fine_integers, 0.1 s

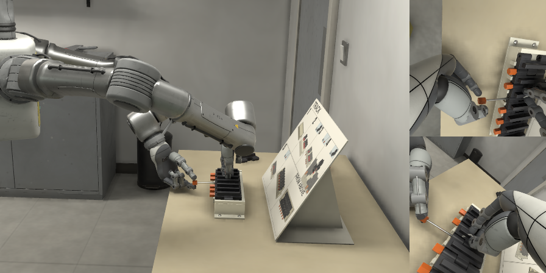R 613 -385 64, 1 3 -100, 36 93 3, 3, tips 17 40 134, 26 59 136, 7 59 135, -11 43 68. L 515 -354 42, 41 -87 -27, -10 -33 94, 10, tips 15 -32 134, 17 -68 135, 7 -48 72, -11 -45 66. Base. Camera -52 -1755 645, 38 88 -30, 92 -39 2
61280,-38539,6416,5760,30835,507,308,1681,4003,13420,2566,5949,13581,655,5913,13490,-1079,4344,6803,51462,-35368,4203,18576,1927,4645,987,1545,-3164,13405,1681,-6791,13500,719,-4751,7249,-1080,-4506,6579,0,0,0

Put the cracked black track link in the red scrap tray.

61285,-38540,6413,5756,30832,506,0,1860,5604,12868,2361,4992,13215,601,5301,13221,-1078,4336,6582,51677,-35215,4188,18576,1927,4646,912,1582,-3283,13395,1660,-6771,13515,719,-4851,7649,-1080,-4406,7079,2,-4,-2
